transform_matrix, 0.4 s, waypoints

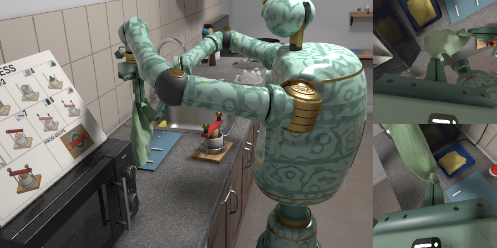R 497 -49 245, 34 58 -74, 88 -47 4, 2. L 515 87 355, 1 0 -100, -71 -70 -1, 2. Base. Camera 128 1126 726, 20 -90 -39, -98 -21 -4
right matrix: 0.326 0.883 0.338 0.497 0.669 -0.468 0.578 -0.049 0.668 0.038 -0.743 0.245; gripper: 0.002
left matrix: 0.703 -0.711 0.009 0.515 -0.711 -0.703 0.001 0.087 0.006 -0.007 -1.000 0.355; gripper: 0.002
base: 0.000 0.000 0.000

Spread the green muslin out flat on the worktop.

right matrix: 0.319 0.894 0.314 0.494 0.779 -0.436 0.451 -0.067 0.540 0.101 -0.836 0.253; gripper: 0.000
left matrix: 0.510 -0.858 0.066 0.520 -0.860 -0.510 0.024 0.084 0.013 -0.069 -0.998 0.338; gripper: 0.000
